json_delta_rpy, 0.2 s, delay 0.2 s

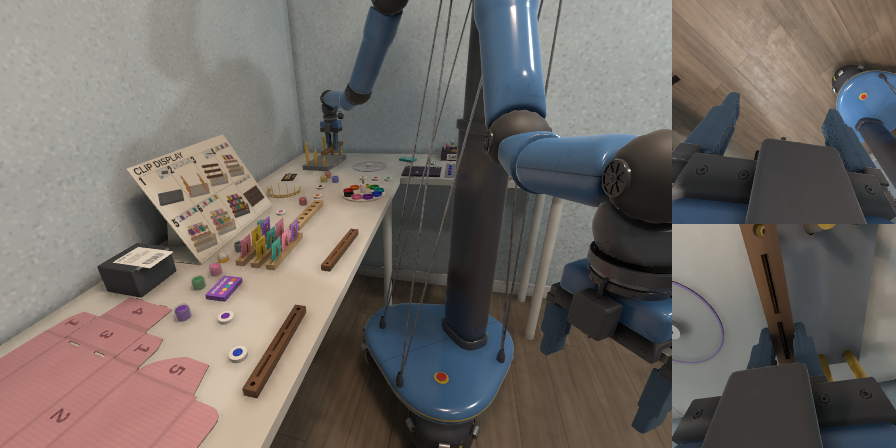R 107 -767 92, 0 0 -100, 72 -69 0, 23. L 307 677 146, 0 0 -100, 0 -100 0, 94. Base. Camera 641 843 473, -28 -86 -43, -94 34 -7

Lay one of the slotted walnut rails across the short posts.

{"right": {"position": {"x": 0.2, "y": -0.6, "z": -5.0}, "grip": 0.12}}
